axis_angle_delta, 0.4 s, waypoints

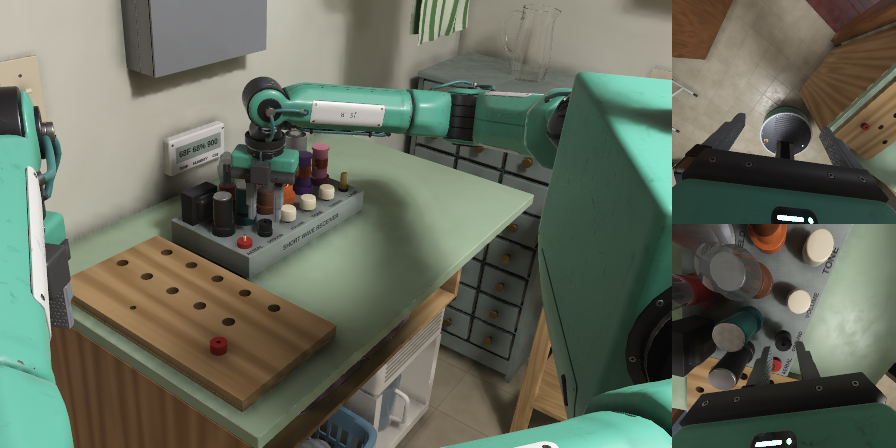R 552 -484 996, -1 0 -100, -100 -1 1, 35. L 622 135 1165, 0 0 -100, 0 -100 0, 110. Base. Camera 310 555 1572, 9 -87 -49, -99 -14 6

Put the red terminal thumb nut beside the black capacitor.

right position: -0.1 7.4 1.9; rotation: -0.01 0.00 1.00 12.3
left position: 0.0 0.1 0.0; rotation: -0.54 -0.84 0.02 0.1
base: 0.0 0.0 0.0
